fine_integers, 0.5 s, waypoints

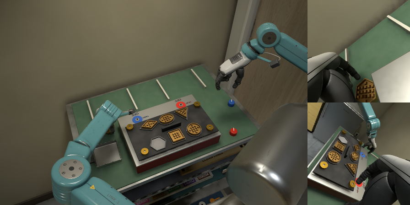R 540 -173 1046, -1 0 -100, 26 97 0, 29, tips 15 16 124, 15 77 126, 6 43 74. L 690 277 857, 1 0 -100, -97 -24 -1, 38, tips 15 -10 124, 15 -83 125, 7 -44 74. Base. Camera 14 309 1683, 64 -23 -73, -37 -93 -3
53955,-17260,104619,-4140,-31088,61,2894,1531,1628,12434,1518,7718,12556,612,4326,7382,69049,27695,85663,-24656,19404,-76,3829,1499,-1001,12426,1492,-8281,12536,657,-4379,7436,0,0,0

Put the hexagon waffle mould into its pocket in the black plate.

53935,-17265,104639,-4142,-31089,60,2881,1547,1637,12436,1520,7720,12554,613,4338,7353,69028,27712,84812,-24695,19407,-33,2648,1486,-1753,12425,1493,-7286,12540,658,-4380,7447,-3,-2,-1
